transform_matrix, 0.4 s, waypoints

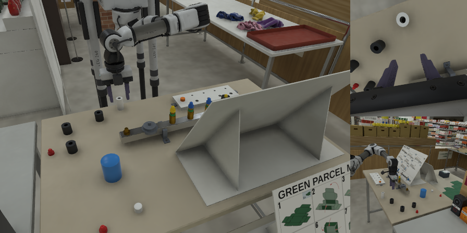R 576 -136 958, 1 1 -100, 6 100 1, 51. Base. Camera 1413 -265 1482, -73 32 -60, 39 92 2
matrix: -0.998 0.059 0.006 0.576 0.059 0.998 0.008 -0.136 -0.006 0.008 -1.000 0.958; gripper: 0.051
base: 0.000 0.000 0.000

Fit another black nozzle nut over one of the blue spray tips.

matrix: -0.907 -0.421 0.007 0.547 -0.421 0.907 -0.001 -0.213 -0.006 -0.004 -1.000 0.931
